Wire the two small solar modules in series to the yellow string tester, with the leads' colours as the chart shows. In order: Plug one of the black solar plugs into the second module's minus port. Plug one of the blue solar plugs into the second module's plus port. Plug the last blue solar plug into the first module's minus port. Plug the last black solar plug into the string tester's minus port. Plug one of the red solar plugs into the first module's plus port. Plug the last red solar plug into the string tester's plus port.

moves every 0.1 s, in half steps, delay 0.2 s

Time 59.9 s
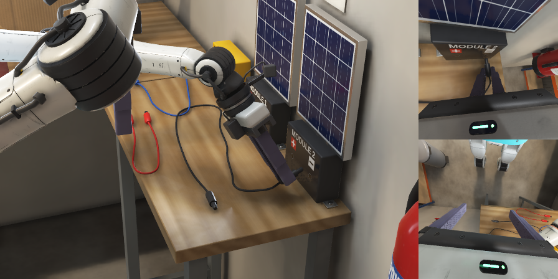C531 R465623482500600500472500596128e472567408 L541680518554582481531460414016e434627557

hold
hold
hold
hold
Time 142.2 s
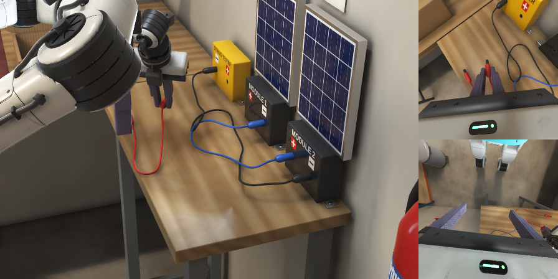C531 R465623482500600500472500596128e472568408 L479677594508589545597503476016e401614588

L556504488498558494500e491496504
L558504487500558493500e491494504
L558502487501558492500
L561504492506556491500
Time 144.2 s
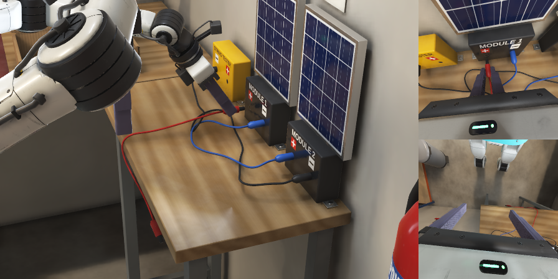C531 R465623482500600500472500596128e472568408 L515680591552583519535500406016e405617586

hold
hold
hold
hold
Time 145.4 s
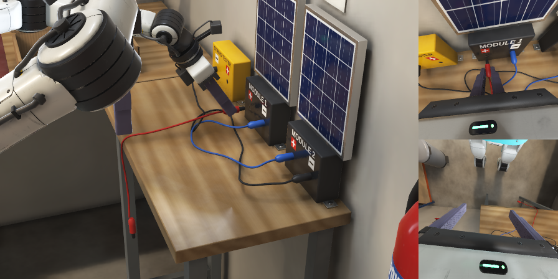C531 R465622482500600500472500596128e472568408 L515680592552583519535500406016e406617585

L515500506
L516500505
L518498507
L518498507
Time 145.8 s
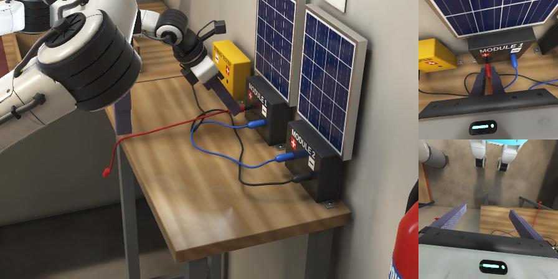C531 R465622482500600500472500596128e472568408 L518680593553583519534500406016e408617584

L520500507
L520500507
L522500509
L524500509
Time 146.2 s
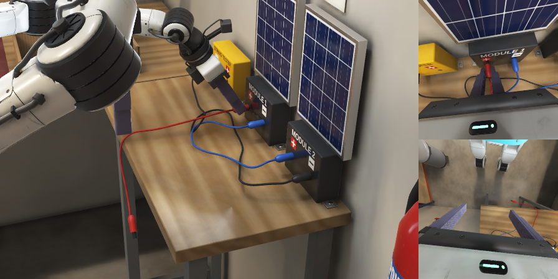C531 R465622482500600500472500596128e472568408 L521680594552583519534500406016e411617582

L527498510
hold
hold
hold
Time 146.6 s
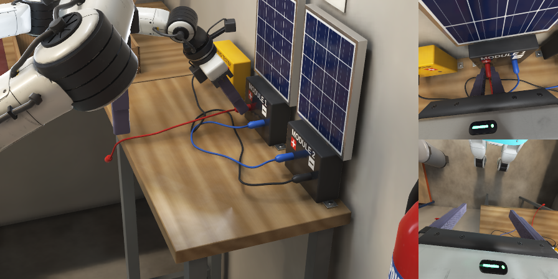C531 R465622482500600500472500596128e472568408 L522680594550585518534500406016e414617580

L514498505
L501498502
L497498500
L496498498
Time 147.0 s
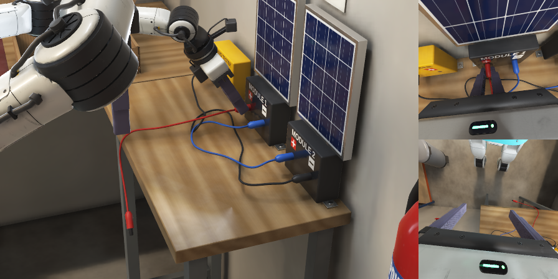C531 R465622482500600500472500596128e472568408 L522680594550585518534500406016e413617581

hold
hold
hold
L499496498500500500514
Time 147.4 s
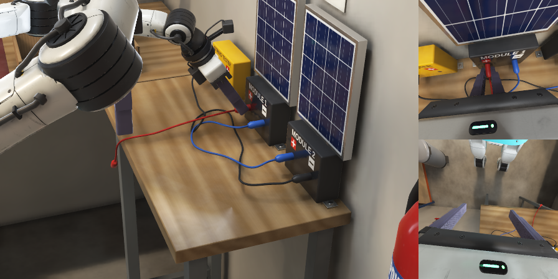C531 R466623482500600500472500596128e472568408 L522680594552583519534500406016e411618582

hold
hold
L498500501
hold
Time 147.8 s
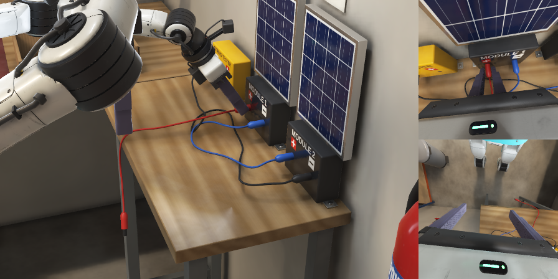C531 R465622482500600500472500596128e472568408 L521679594553583519534500406030e411618582

hold
hold
hold
hold
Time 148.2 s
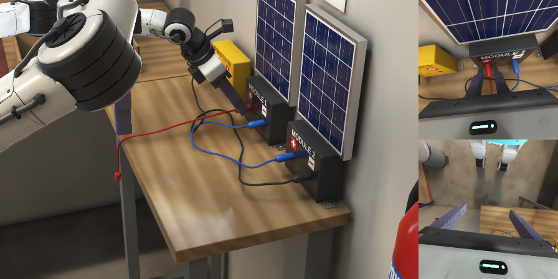C531 R465623482500600500472500596128e472568408 L521679594553583519534500406030e411618582

hold
hold
hold
hold
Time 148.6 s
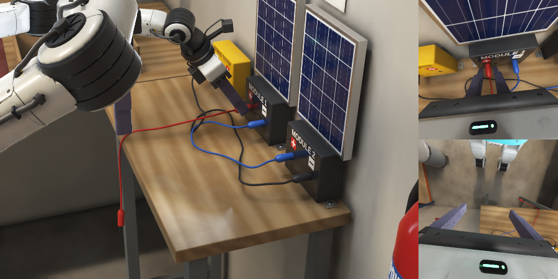C531 R465623482500600500472500596128e472568408 L521680594552583519534500406030e411618582

hold
hold
hold
hold
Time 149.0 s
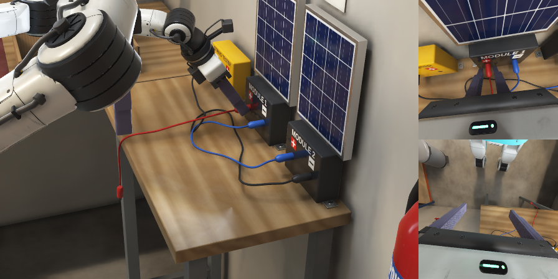C531 R465623482500600500472500596128e472568408 L521680594552583519534500406030e411618582

hold
hold
hold
hold
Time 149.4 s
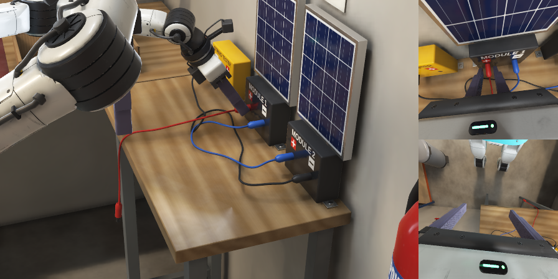C531 R465623482500600500472500596128e472568408 L521680594552583519534500406030e411618582

hold
hold
hold
hold
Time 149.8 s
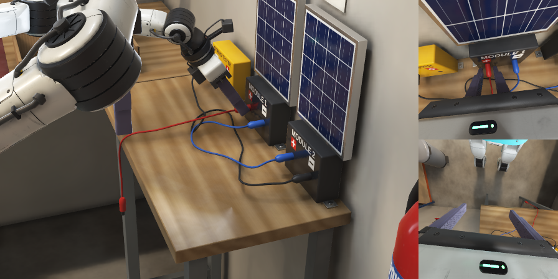C531 R465623482500600500472500596128e472568408 L521680594552583519534500406030e411618582

hold
hold
hold
hold
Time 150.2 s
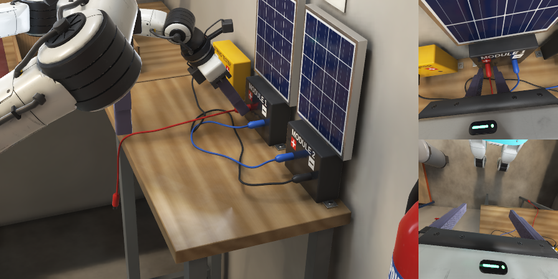C531 R465623482500600500472500596128e472568408 L521680594552583519534500406030e411618582

hold
hold
hold
hold
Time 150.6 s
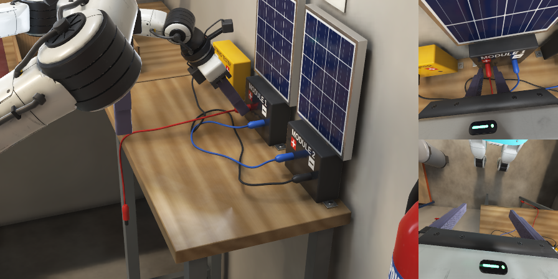C531 R465623482500600500472500596128e472568408 L521680594552583519534500406030e411618582

hold
hold
hold
hold
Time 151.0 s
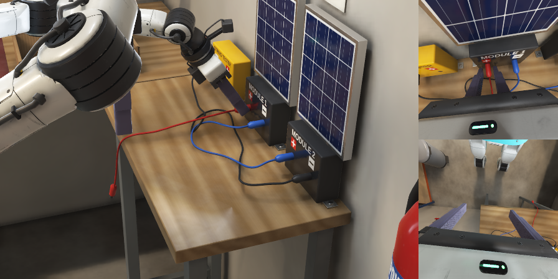C531 R465623482500600500472500596128e472568408 L521680594552583519534500406030e411618582

L490478497
L474458495498496501500
L445456494495480504500
L418468491492462509500
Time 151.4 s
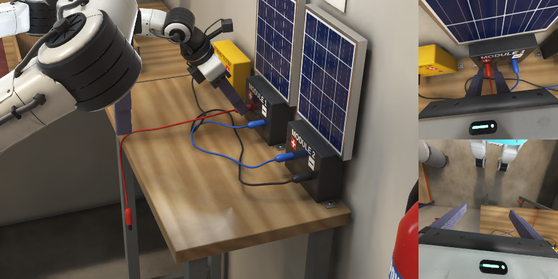C531 R466623482500600500472500596128e472568408 L520676594552583519535500406030e409616584

L408482494490450513500e472478516
L408496497491444514500e484480509
L412502496494440512500
L416504495497440510500
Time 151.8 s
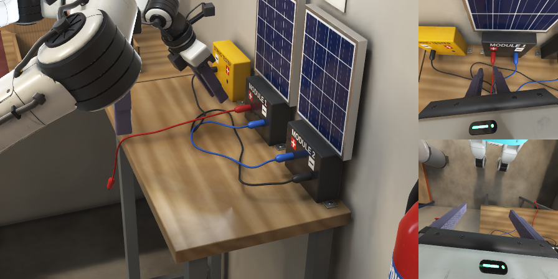C531 R465622482500600500472500596128e472568408 L505670592543586526556498417030e403612587

L419504496500440507500
L420504497505440506500
L420504497506440505500
L416504495510440503500
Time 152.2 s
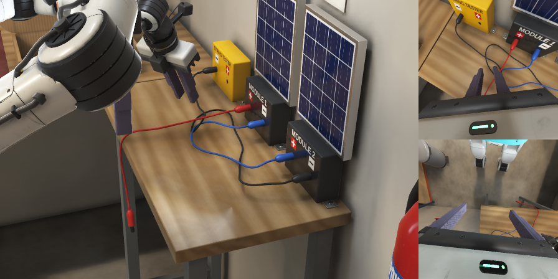C531 R465623482500600500472500596128e472568408 L487671591523589539586500449030e400611588

L412508496513442500500
L412512496514444499500
L422524496514452499500
L439534496514462499500e500506500
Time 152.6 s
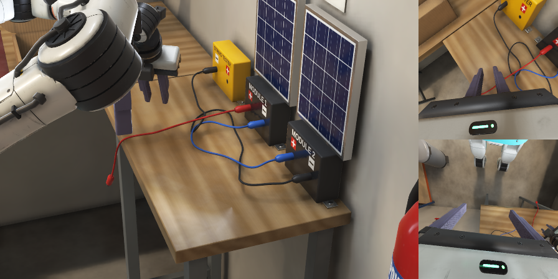C531 R465622482500600500472500596128e472568408 L467672590500586552600502496030e399613589

L463536498510474500500e506498498
L486530498504484499500e514498495
L496522498
L500510500
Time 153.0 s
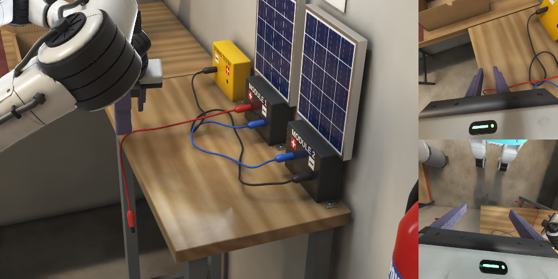C531 R465622482500600500472500596128e472568408 L456678589488581558598500521030e400614588

L500502500500500500500
L500502500
hold
hold
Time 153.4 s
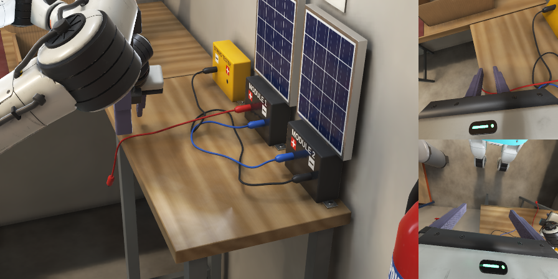C531 R465622482500600500472500596128e472568408 L456681589487581557597500523030e401614588

hold
hold
hold
hold
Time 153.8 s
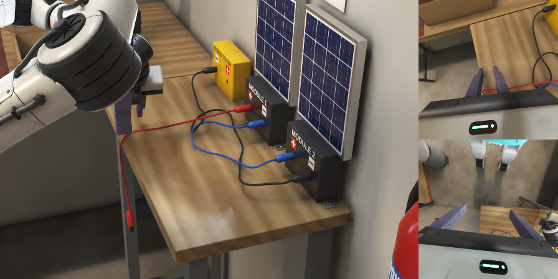C531 R465622482500600500472500596128e472568408 L456681589487581557597500523030e401614588

hold
hold
hold
hold
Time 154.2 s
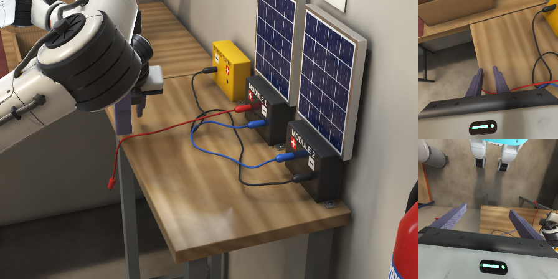C531 R465623482500600500472500596128e472568408 L456681589487581557597500523030e401614588

hold
hold
hold
hold
